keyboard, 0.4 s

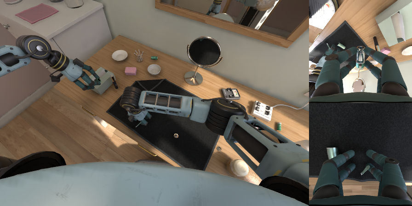R -69 597 252, 5 99 9, 86 0 -51, 25, tips 19 -21 131, 19 21 131, -19 21 131, -19 -21 131. L -270 443 360, 40 90 14, -34 0 94, 14, tips 19 15 130, 19 -15 130, -19 -17 130, -19 16 130. Base. Head 6 60. Camera 618, 0 87 49, 100 0 0

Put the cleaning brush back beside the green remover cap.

R> r9 s1 x1 L> x14
